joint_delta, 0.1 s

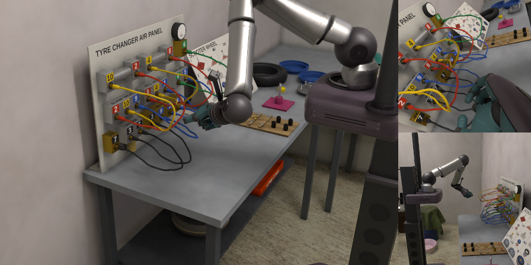R joints -22 65 47 107 77 -99 56, 457 270 1054, 86 16 -48, 8 -98 -17, 11, tips 17 28 106, 17 66 107, 7 43 74, -10 40 66, -21 39 60. Torso joints 848. Base. Camera -173 1310 1616, 44 -78 -45, -87 -50 1

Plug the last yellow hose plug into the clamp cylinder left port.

done
